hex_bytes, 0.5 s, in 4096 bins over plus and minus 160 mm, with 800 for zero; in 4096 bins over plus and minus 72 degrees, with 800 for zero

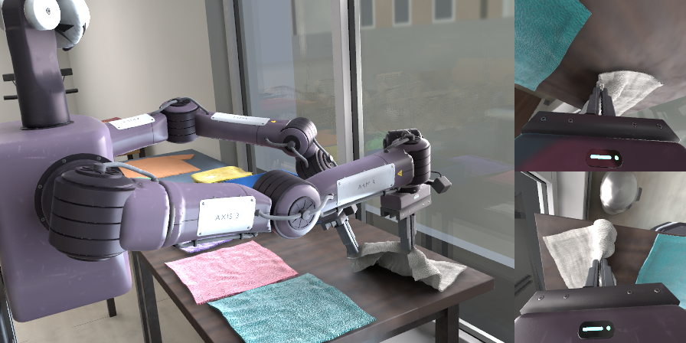R 280 438 1009, 3 100 1, -76 4 -64, 4. L 179 476 1094, 36 92 -15, 39 0 92, 4. Base. Camera 544, -2 25 97, 100 8 0

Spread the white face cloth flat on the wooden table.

7FC7FE800800800800FFF7EF8F36E482D7E6878FB7800800800
